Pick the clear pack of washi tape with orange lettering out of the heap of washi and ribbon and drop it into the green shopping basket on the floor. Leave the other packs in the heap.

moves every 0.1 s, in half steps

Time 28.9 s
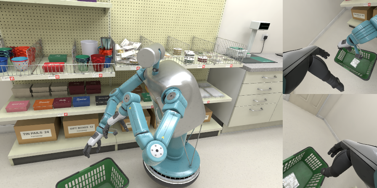C526 R438711462491599490434486426053t515513624i521580626m504581625e464657558 L476658450515599505595484526096t515512623i521394624m504394625e523643399

done
